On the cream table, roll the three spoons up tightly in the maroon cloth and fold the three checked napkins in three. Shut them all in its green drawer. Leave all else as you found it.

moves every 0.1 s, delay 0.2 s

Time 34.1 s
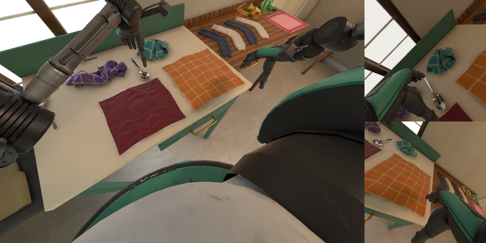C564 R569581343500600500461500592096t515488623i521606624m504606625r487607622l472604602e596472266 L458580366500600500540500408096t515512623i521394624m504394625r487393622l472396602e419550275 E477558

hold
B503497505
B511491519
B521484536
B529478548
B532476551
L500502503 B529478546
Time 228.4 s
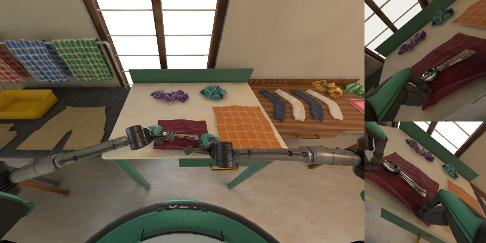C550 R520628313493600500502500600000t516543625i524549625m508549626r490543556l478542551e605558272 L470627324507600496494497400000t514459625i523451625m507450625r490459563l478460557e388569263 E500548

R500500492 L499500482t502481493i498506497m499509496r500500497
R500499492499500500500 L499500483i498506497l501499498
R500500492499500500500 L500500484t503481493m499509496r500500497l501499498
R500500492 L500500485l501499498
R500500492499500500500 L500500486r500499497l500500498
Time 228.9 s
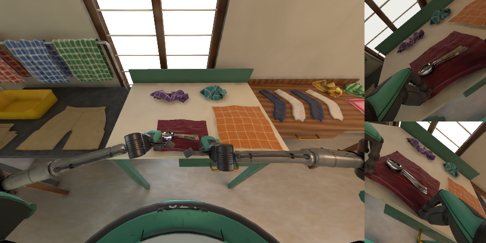C550 R520628310493600499502502600000t516543625i524549625m508549626r490543556l478542551e605558271 L470628317507600496494497400000t514458624i523453625m506452625r490459561l478460555e387569260 E500548

R501500492 L500500486i498506498l500500498
R501500492 L500500486m500509495l500500498
R500500493499500500500 L500499487r499499498l500499498
R499499493 L500500488e497497498
R500499494 L500500490t501481493r499499499
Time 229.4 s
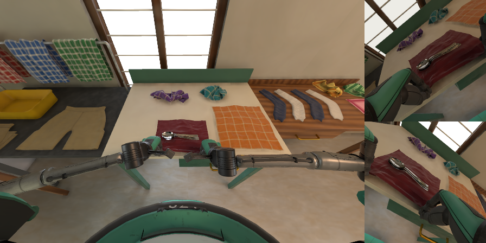C550 R521628306493600497502503600000t516543625i524549625m508549626r490543556l478542551e606558270 L470628310507600496494497400000t515457625i524452625m506452626r490459557l479459552e385569256 E500548

R500500494 L500500492r500499499
R500500495t499500499i499502500m498501499r500499503l501499502 L500500492t499499500i500498500m498497500r500500502l501501502
Rt500499499i500502501m498502500r500498506l501498505 Lt499500499r500501505l501502505
Rr500498507l501498506 L500499498t500501499m498497500r500502507l501502506
R500500500t501502499m499500500r500499506l500499505 Lt500498498m499500499r500501506l500501505
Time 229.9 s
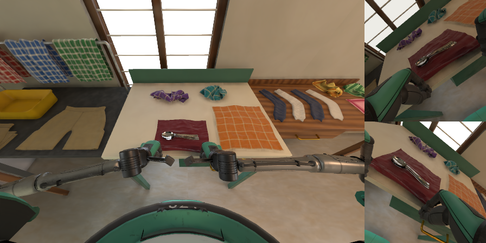C550 R521628303493600497502504600000t516543625i524549625m508549626r490543556l478542551e606559269 L470628305507600496494497400000t516457625i524451625m508452626r490457556l478458551e384568255 E500548

Rt501504498i500499499m500499499 L500500500t501496498i499503499m499502499r500500503l500500502
Rt501505498r500500501 Lm500502499r500500499l500500499
Ri499498499m500498499r500500499l500500499 Lt501496499r500500498
R500498500500499500500t501505498r500500498 L500498500r500500498
R501491502500495500500t501505499r500500497l501500498 L499491502500504500500l501499499
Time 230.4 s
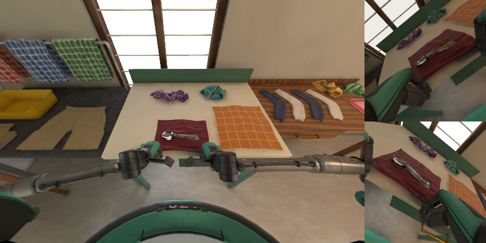C550 R520628302493600497502504600000t515542624i524551626m506551625r490541564l478540558e606559269 L470628304507600496494497400000t515457624i524449625m505449625r490459564l478460557e384568255 E500548

R502484504500490499500l501500498 L498484504500508500500
R503479505500487499500e511480497 L498479505500511501500r500500499
R502480504500487500500e511480496 L498480504500511501500
R502487503500491500500 L499487502500507500500
R501495501
